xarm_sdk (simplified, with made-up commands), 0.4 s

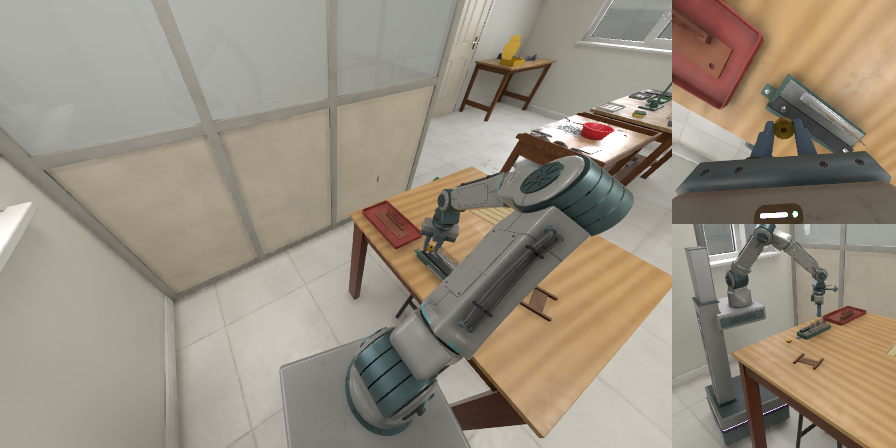R 396 -366 857, -1 1 -100, -61 -79 0, 27. Base. Camera 1 126 1514, 67 -21 -71, -30 -96 0
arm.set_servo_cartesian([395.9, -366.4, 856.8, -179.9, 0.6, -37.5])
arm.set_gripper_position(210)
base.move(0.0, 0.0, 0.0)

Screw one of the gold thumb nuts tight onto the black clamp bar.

arm.set_servo_cartesian([395.9, -366.5, 853.7, -179.9, 0.6, -37.5])
arm.set_gripper_position(1)
